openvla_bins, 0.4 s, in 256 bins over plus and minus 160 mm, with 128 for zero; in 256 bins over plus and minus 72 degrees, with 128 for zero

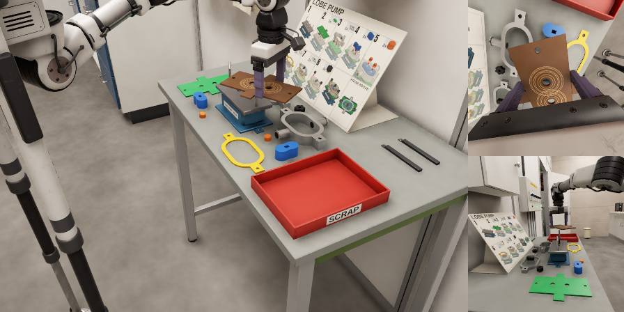R 92 -181 1046, 3 81 59, -58 49 -65, 92. Camera 633, -3 -81 -58

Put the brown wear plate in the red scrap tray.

164 174 77 126 95 104 189
